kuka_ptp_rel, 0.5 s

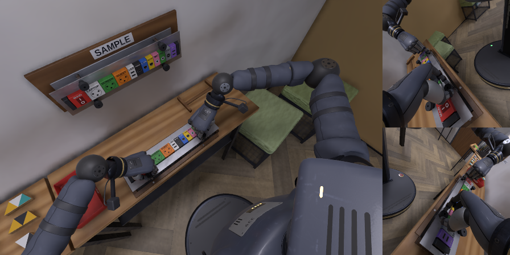R joints 96 44 -99 108 121 -59 -52, 434 -77 66, 0 0 -100, -27 96 0, 7, tips 15 33 124, 16 64 125, 7 45 63, -10 43 56, -22 42 51. L joints 80 65 -80 117 114 -67 -49, 406 183 65, 0 0 -100, 10 99 0, 7, tips 19 -31 124, 15 -62 125, 7 -45 62, -10 -42 56, -22 -42 51. Torso joints 547. Base. Camera 181 132 711, 41 -25 -88, -54 -84 -2

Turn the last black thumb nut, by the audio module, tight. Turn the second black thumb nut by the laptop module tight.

R: PTP_REL {A1 1.56, A2 2.09, A3 -1.92, A4 4.16, A5 -5.29, A6 5.84, A7 11.63}
R: GRIP(0.0)
R: SET_thumb({thumb_x 1.2, thumb_y 0.0, thumb_z -0.2})
L: PTP_REL {A1 0.99, A2 -15.55, A3 -0.31, A4 -13.66, A5 6.22, A6 -28.35, A7 -39.59}
L: GRIP(0.0)
L: SET_thumb({thumb_x -3.3, thumb_y -0.4, thumb_z -0.2})
L: SET_ring({ring_x -0.9, ring_y -0.8, ring_z 0.1})
SET_torso({t1 1.5})
